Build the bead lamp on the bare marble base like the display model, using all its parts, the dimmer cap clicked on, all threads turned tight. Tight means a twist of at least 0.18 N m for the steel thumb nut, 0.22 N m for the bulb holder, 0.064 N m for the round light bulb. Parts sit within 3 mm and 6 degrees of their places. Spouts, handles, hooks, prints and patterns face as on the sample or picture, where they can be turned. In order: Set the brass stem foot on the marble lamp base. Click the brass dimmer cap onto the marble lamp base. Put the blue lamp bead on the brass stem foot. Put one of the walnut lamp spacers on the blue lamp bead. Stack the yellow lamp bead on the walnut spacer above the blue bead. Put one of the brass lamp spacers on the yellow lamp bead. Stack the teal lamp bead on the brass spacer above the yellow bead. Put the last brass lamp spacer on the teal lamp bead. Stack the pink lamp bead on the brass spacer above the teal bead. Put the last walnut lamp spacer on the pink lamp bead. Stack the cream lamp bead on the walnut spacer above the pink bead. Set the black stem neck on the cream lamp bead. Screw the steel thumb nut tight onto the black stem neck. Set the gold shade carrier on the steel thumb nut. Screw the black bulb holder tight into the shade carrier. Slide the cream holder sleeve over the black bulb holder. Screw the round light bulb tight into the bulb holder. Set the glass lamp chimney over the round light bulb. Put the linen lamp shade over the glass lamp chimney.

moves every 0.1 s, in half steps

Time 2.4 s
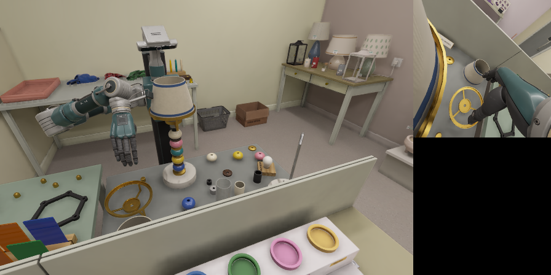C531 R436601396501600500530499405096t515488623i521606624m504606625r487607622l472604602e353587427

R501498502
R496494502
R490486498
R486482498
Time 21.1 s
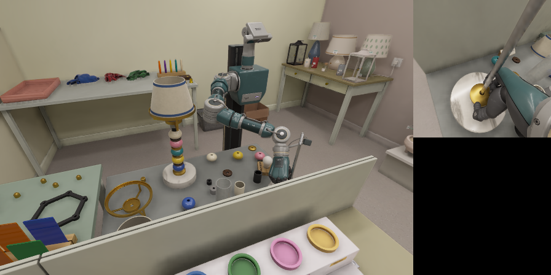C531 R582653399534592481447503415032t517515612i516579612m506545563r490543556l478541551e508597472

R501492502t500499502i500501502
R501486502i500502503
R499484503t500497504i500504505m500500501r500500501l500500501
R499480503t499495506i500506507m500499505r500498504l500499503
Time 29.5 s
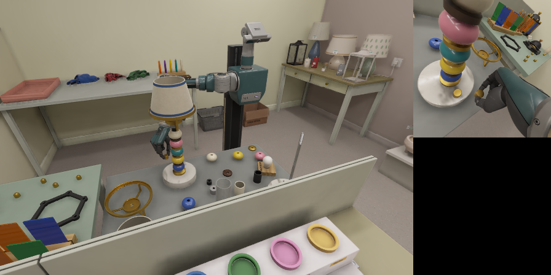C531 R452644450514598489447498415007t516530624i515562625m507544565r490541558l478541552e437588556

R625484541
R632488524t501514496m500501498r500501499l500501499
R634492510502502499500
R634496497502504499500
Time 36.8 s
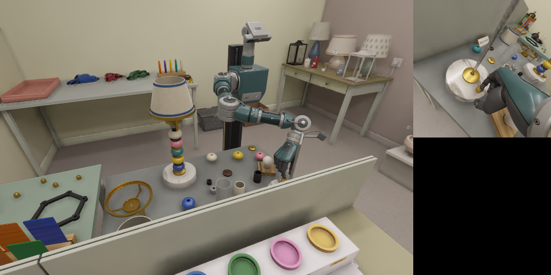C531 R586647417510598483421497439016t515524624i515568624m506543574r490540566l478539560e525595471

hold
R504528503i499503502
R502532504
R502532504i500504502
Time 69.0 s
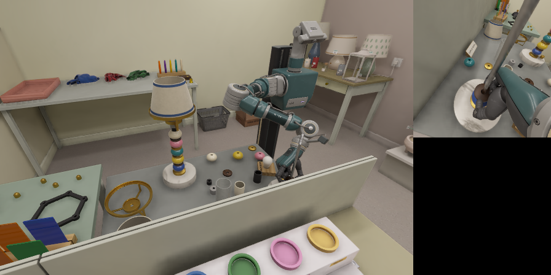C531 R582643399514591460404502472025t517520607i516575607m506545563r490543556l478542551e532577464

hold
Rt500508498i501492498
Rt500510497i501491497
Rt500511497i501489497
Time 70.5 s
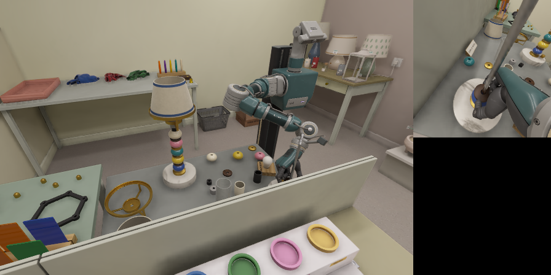C531 R582644399514591460404502472029t518518614i515580618m506545564r490543556l478542551e532578464

Rt496471509i501524506m500500506r500497507l501499504
Rt499478502m500500506r500498508l501498507
Rt500488499m500500505
Rt500496500i500502500r500501503
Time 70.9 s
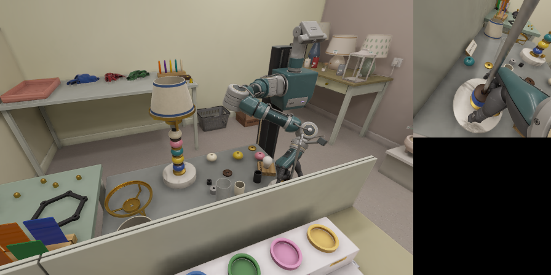C531 R582644399514591460404502472069t516490623i516604624m506544573r490540565l479539557e532578464

Rt499498500r500500501l500500502
hold
hold
R496488515
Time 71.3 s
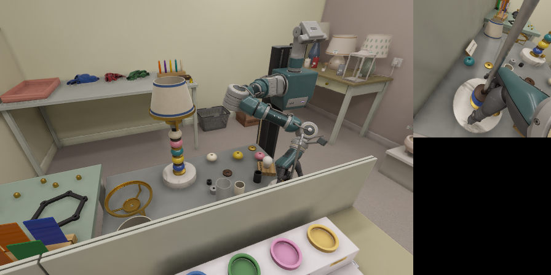C531 R582644399514591460404502472071t515488623i515606624m506543574r490540566l479539559e532578464

R489474532500496500500t500502501i500498501
R478460551498486501500t500508501i500492501
R470454561498474501500t500511501i500489501
R470460566497462499500t500514501i500488501
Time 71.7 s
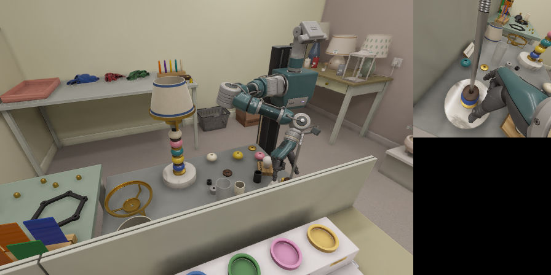C531 R579639406516591461406502465065t515491624i515600625m506543574r490540566l479539559e522578473

R477470562496456500500i500494500
R487476551496462500500i500495500
R496476538496472500500t500498499i500499500
R501482520t500502500i500490500m500500499r500500499l500500499
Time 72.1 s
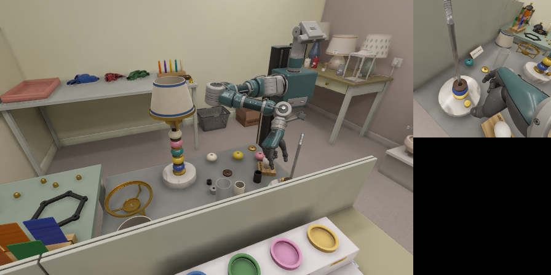C531 R575632417527589464419500441048t515504625i515590625m506543574r490540566l479539559e510582490

R502492508t500500499i500499500m500501500r500500501l500500501
Rt500505500i500494500m500500499r500501500l501500500
Rt500500499i500504500m500500501r500500501l500500501
hold
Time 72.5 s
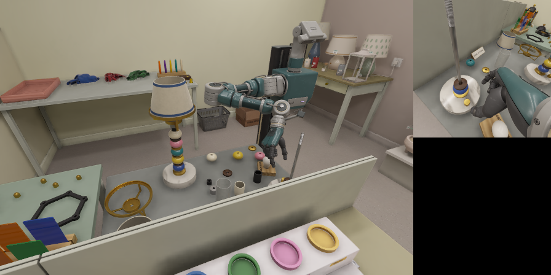C531 R575631419528589464421500438043t515506625i515585625m506544574r490540566l479539560e509582491

hold
B500500496
B500500484
Rm500500499 B500502467
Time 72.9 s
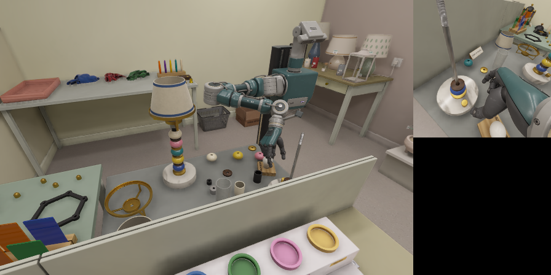C531 R571631420527589464420500441046t516504624i515589625m506543575r490540566l478539560e508582492

B500503450
B501504438
B501504431
B502504430
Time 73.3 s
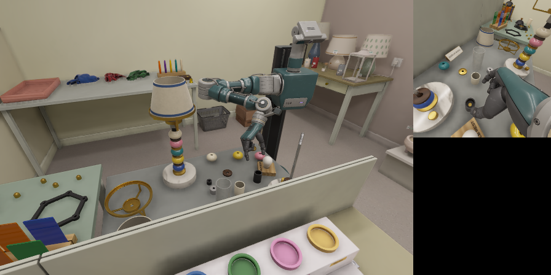C531 R549631431520589459410500456046t516504624i515589625m506543574r490540566l478539560e501582512

B501504434
B501503443
B500502456
B501501473
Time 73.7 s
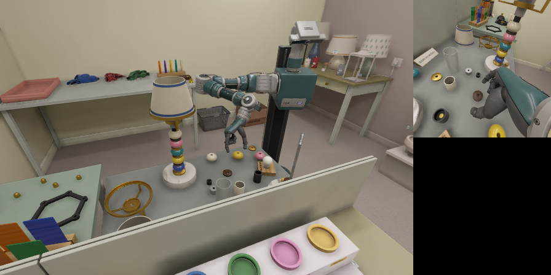C531 R532631443514589457405500470046t516504624i515589625m506543574r490540566l478539560e496582533

hold
hold
hold
hold
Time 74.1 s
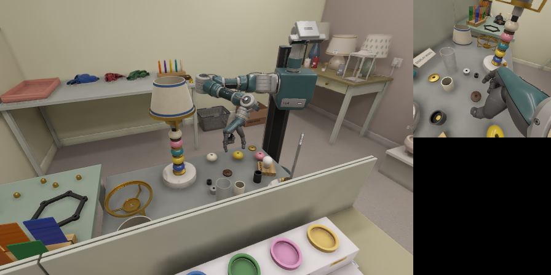C531 R531631443513589457404500471046t516504624i515589625m506543574r490540566l478539560e496582534

hold
R502504517500490500500
R499510534500480500500
R496520560500468500500
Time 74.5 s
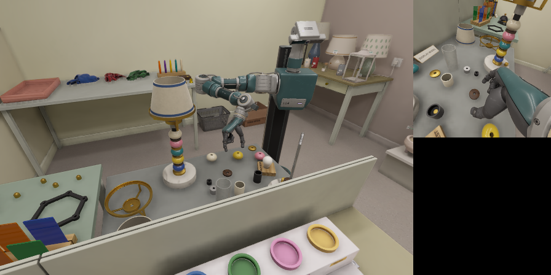C531 R531632448517589458408500462046t516504624i515589625m506543574r490540566l478539560e495585540

R496526573500456500500
R499530574500446500500
R502530564500440500500
R507530555500436500500e538536619
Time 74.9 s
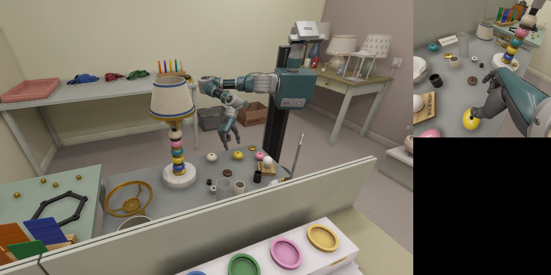C531 R531639463531589468429500430046t516504624i515589625m506543574r490540566l478539560e498594569

R509530547500436500500
R511532537498440501500
R514538529498450501500
R517538516500466500500
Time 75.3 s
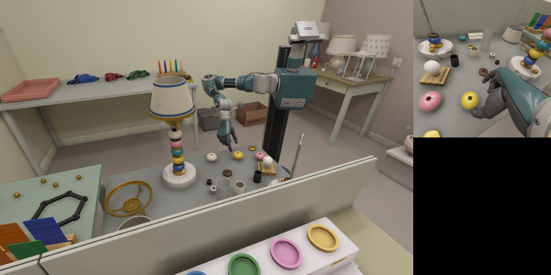C531 R534646470541589481461499408046t516504624i515589625m506543574r490540566l478539560e504595582

R517534507500482500500
R512522501
R506508499500498500500
hold
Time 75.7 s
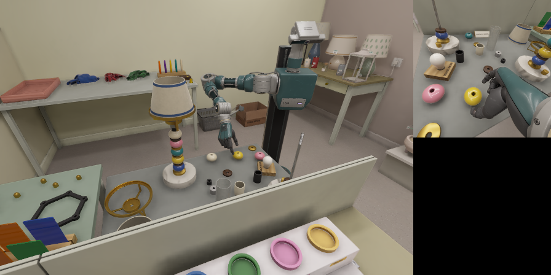C531 R535650471542589484466499406046t516504624i515589625m506543574r490540566l478539560e503594581

R503500501
R503502501
R506510499
R512520497e497504488
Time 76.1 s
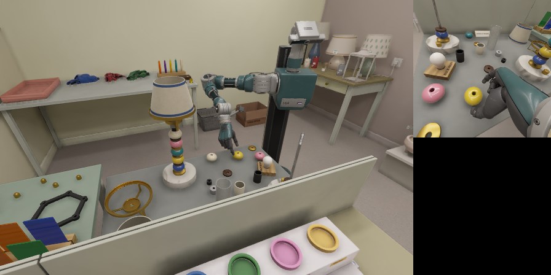C531 R536651471542589484466499406046t516504624i515589625m506543574r490540566l478539560e503594581

R517532494e494508483
R519536493t500504500i500497500
R517532494501500502500t500510500i500492500
R513522496t500513500i500488500
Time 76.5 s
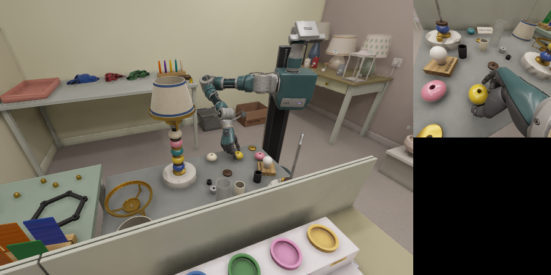C531 R539658469541590484466499406038t516510624i515584625m506543574r490540566l478539560e501595577

R508512498t500512500i500488500
Rt500510500i500493500
Rt500505500r500500499l501500499
Rt500512499i501486498m500500497r500500497l501500497
Rt501518497i502479496
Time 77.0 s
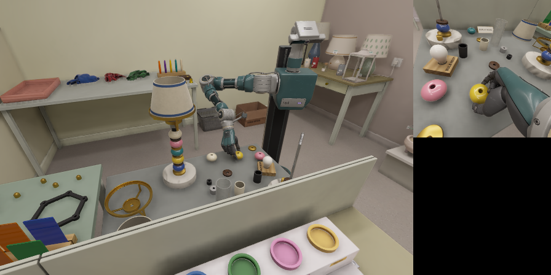C531 R539659469541590484466499406032t515515624i515580626m506544573r490540565l479539559e501595576

Rm500500497r500500497
R503498501t501521496i502478496m500500497r500500497l501500497
R504484498m500500497r500500497
R506464495m500500497r500500497
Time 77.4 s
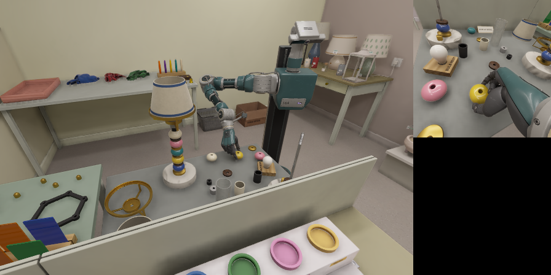C531 R539658469541590484466499406031t516515624i515579625m506544570r490540562l479539556e501595576

R516438479m500500497r500500497l500500498
R526420463
R536410442m500500497r500501497l500500498
R543406432
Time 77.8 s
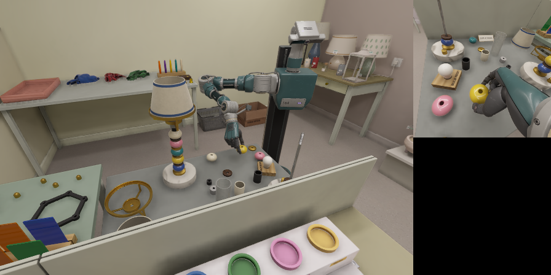C531 R544643462541590484466499406031t515515624i514579625m506544566r490540559l479539553e498593568

R546404426
R548402425m500501498r499501499l500501499
R546402426
R545400429
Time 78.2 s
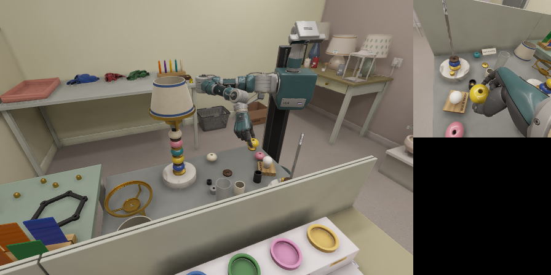C531 R553623446541590485466500406031t515515624i514579625m506544563r490541557l479540552e495586546

R543400430t500521496r500501499l500501499e509448404
R544400431e516440410
R545402429e524436413
R548404425r500502499l500501500e531436413
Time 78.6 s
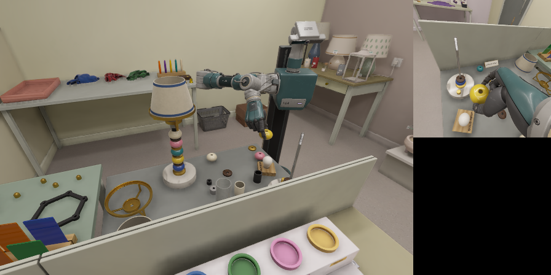C531 R562603432541590485466500406031t514515624i514579625m506545563r490542556l478541551e498574526

R549408423
R551410422
R552418421
R554424420
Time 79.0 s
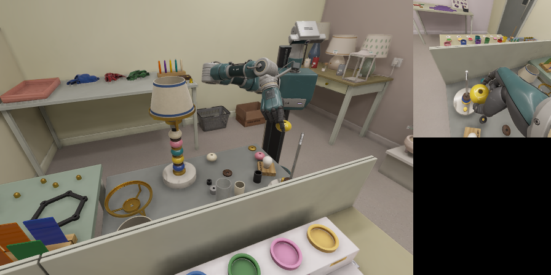C531 R571586417542590485466500406031t514515624i514579625m506545563r490543556l478542551e508561507

R549442427e557460434
R543462439e550470449
R529492459
R517512476
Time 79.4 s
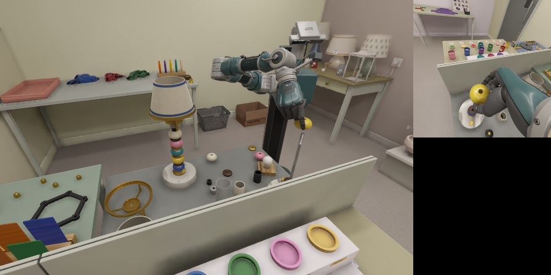C531 R581576402541590485466500406031t514515624i514579625m506545563r490543556l478542551e519555496

R506516490
hold
hold
hold
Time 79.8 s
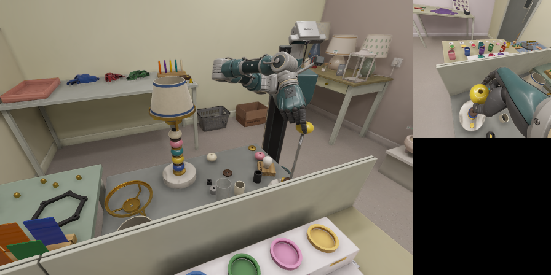C531 R581579400542590484466499406031t514515624i514579625m506545563r490543556l478542551e519556495

hold
hold
R504498503
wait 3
R503500501499500498500
R503504501500500496500t503521496
R501506502
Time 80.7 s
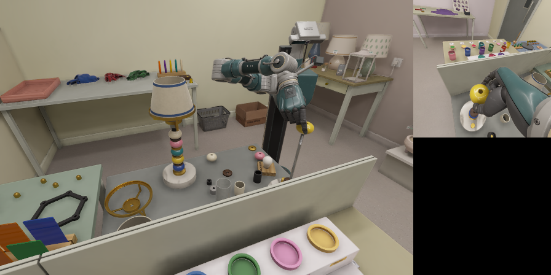C531 R582579400543589484466500406031t514515624i514579625m506545563r490543556l478542551e519556495

R502506504
R502506504
R501508502
R501508502
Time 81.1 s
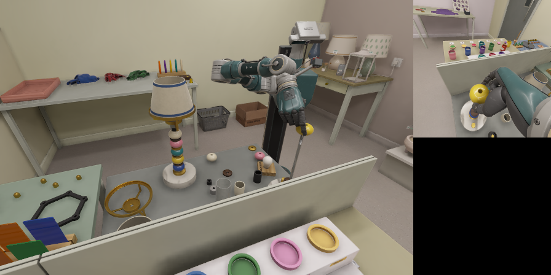C531 R581581400543589484466500406031t516515624i514579625m506545563r490543556l478542551e518557495

hold
hold
hold
R504518503
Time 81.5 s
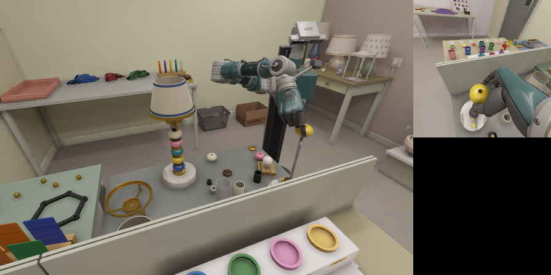C531 R581581400543589484466500406031t516515624i514579625m506545563r490543556l478542551e518557495

R504540503t500521496
R503570501e487526502
R503590501e487532500
R503608501e486540498
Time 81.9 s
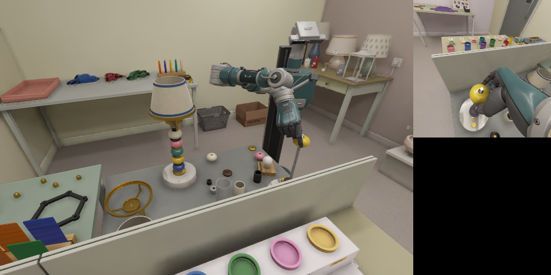C531 R582594400543589484466500406031t514515624i514579625m506545563r490543556l478542551e516562495

R501618502e487546495
R502622504e490548494
R504620503e494548492
R504604503e497546490
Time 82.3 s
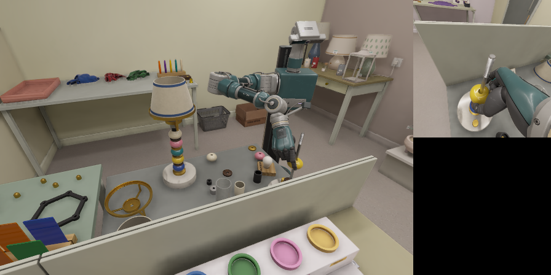C531 R582616400543589485466500406031t514515624i514579625m506545563r490543556l478542551e514571493

R503586501e500534491
R503562501
R503540501
R502518504
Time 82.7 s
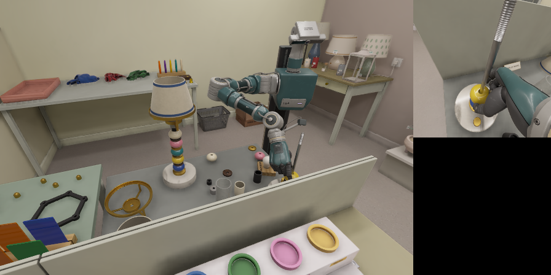C531 R582634400543589485466500406031t514515624i514579625m506545563r490543556l478542551e514577492

hold
Rt503521496
hold
R503498501i503481497
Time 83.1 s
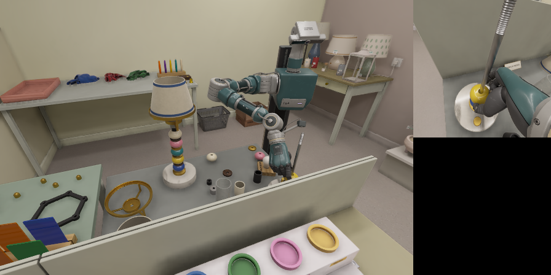C531 R582635400543589485466500406031t514515624i514579625m506545563r490543556l478542551e514578492

Rt502516498i502486499
Rt502502502i501501502m500500503r500499502
Rt501486502i500517501m500499507r500497503l500499501
Rt500476499i500524498m500499509r500497506l501498505
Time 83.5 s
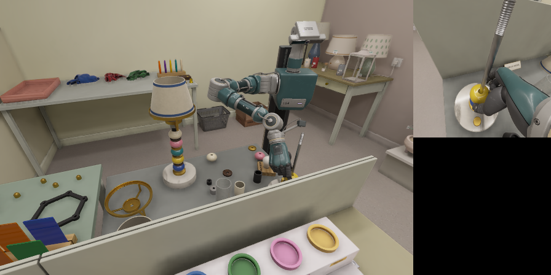C531 R582634400543589484466500406036t515513626i515584627m506544566r490542557l478542551e514578492

Rt500476497i500519497m500499508r500499505l501498507
R501500502t500484497i500512497r500500504l501499504
Rr500500502l500500502
Rr500500502l500500502
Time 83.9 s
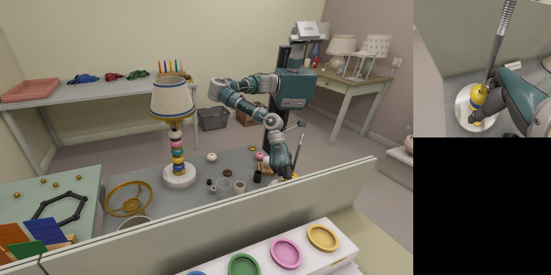C531 R582635400543589485466500406071t515488623i515606624m506543574r490540563l479540557e514578492

Rr500500502
R499498503r500500502
R489490505r500500502
R475482508500504500500t500502501i500497501l500499501
R451480509501512502500t500508501i500492502
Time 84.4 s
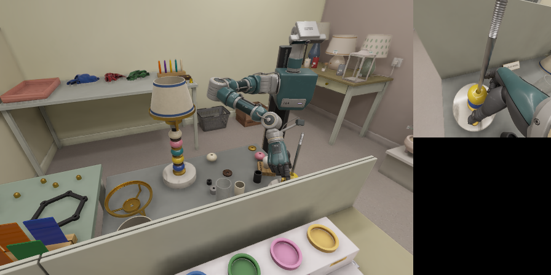C531 R579633400543589484465500406071t515488623i515605624m506543574r490540565l478539559e513577494

R432488507503522505500t500512501i500489501
R418512496504538509500t500514501i500488501e491496513
R412536485506550513500i500488494
R410552475511556517500t500505499i500488487
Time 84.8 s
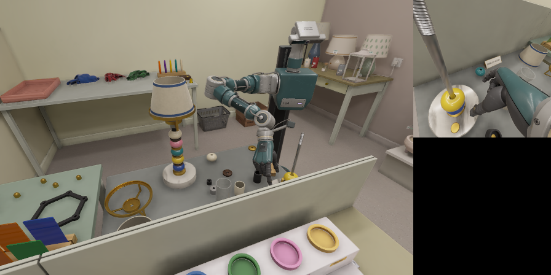C531 R562635399534591477443501418048t515504626i515590625m506543574r490540566l478539560e511577497

R409556469515558517500t500500497i500493491
R422550458517558516500t500504493i500497492
R438544450517556516500t500506491i500498496e565510428
R457544450515550513500t499504493e575514425
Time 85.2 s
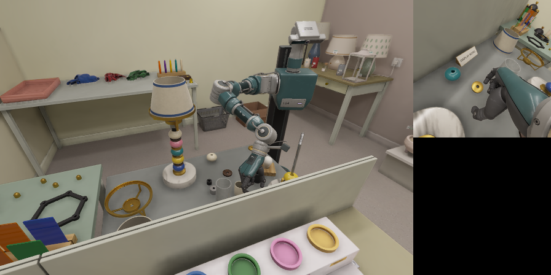C531 R544646391515597479415501447039t515508620i515581613m506543574r490540566l478539560e520580486

R470548457512540510500t499504492
R482546473507524505500t500503498i500498500
R489534487504512503500t501506500i501495499m500500499r500500499l501501498
R496518497t500501497i500501500m500500501r500500501l501500500
